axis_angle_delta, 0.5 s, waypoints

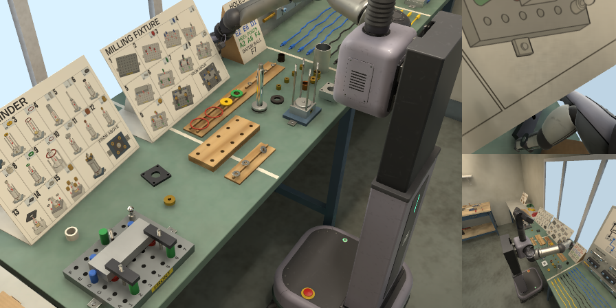R 671 -122 855, 1 -9 -100, 100 10 0, 74, tips 13 -2 104, 20 84 105, 5 84 105, -9 34 50. Base. Camera -346 1196 1819, 44 -62 -65, -82 -57 -1

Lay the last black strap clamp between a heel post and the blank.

position: -0.1 0.0 2.6; gripper: 5.9; thumb: 0.3 3.9 -0.4; index: -0.1 -2.1 0.1; middle: 0.0 -1.8 -0.1; ring: 0.0 0.1 -0.2
base: 0.0 0.0 0.0
